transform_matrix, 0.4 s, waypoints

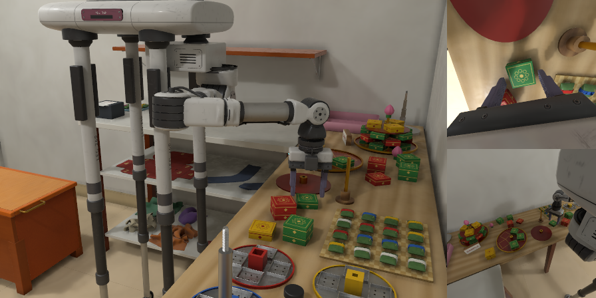R 567 -190 40, 0 -1 -100, 98 21 0, 67. Base. Camera 654 -1218 479, -29 91 -30, 95 31 1
matrix: -0.208 0.978 0.001 0.567 0.978 0.208 -0.006 -0.190 -0.006 -0.001 -1.000 0.040; gripper: 0.067
base: 0.000 0.000 0.000

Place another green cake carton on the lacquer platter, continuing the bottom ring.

matrix: -0.206 0.978 0.001 0.567 0.978 0.206 -0.006 -0.190 -0.006 -0.001 -1.000 0.020; gripper: 0.061
